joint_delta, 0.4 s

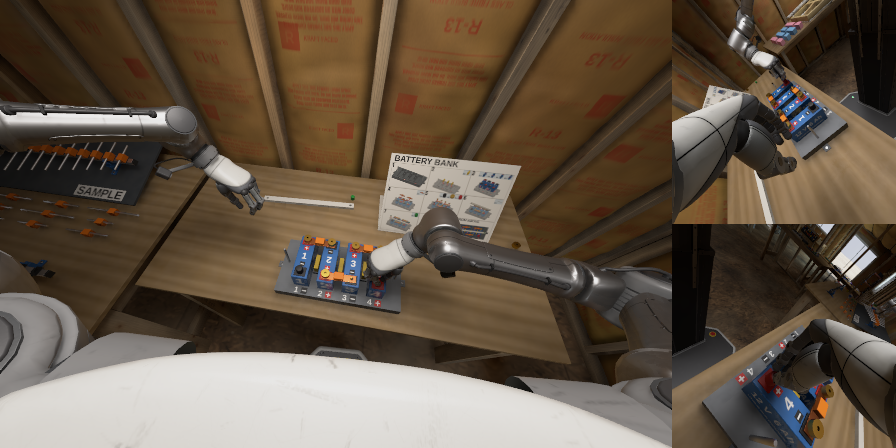R joints 34 53 -63 135 69 -60 -29, 373 -95 148, 0 0 -100, -27 96 0, 1, tips 17 41 135, 26 57 136, 7 59 136, -11 43 71. L joints 73 81 -86 114 128 -52 -73, 506 299 263, 0 -1 -100, 20 98 -1, 28, tips 15 -28 134, 26 -72 135, 7 -73 135, -11 -44 71. Torso joints 923. Base. Head 5 55. Camera 127 8 760, 57 5 -82, 9 -100 0

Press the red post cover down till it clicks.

R494495494489494505491499t502523491i496487495m499486494r500500497 L500500500499500500500501t500500499i500500500m499500500r500500499 B500500500 E501500
